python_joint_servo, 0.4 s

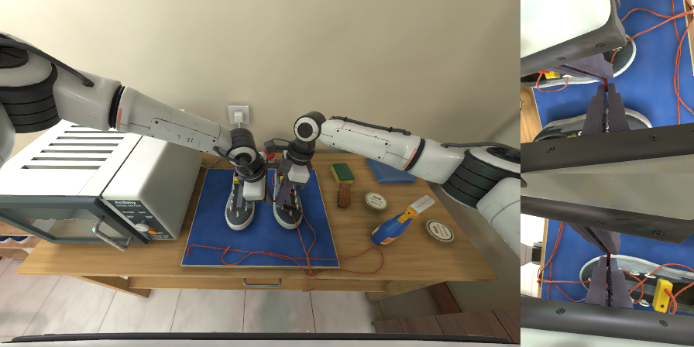R joints 74 25 -86 81 91 -81 -35, 470 -63 112, -16 21 -97, 99 1 -16, 4. L joints 103 10 -126 94 -83 40 -15, 468 -27 117, 13 -26 -96, -99 6 -15, 5. Torso joints 363. Base. Head 0 49. Camera 148 0 609, 66 0 -75, 0 -100 0
right.servo_j([1.295, 0.436, -1.493, 1.419, 1.584, -1.414, -0.614])
right.gripper.move(0.004)
left.servo_j([1.797, 0.181, -2.193, 1.638, -1.443, 0.699, -0.268])
left.gripper.move(0.005)
torso.move(0.363)
base.move(0.000, 0.000, 0.000)
head.move(0.002, 0.850)

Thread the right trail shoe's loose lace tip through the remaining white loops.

right.gripper.move(0.000)
left.gripper.move(0.020)
head.move(0.000, 0.849)
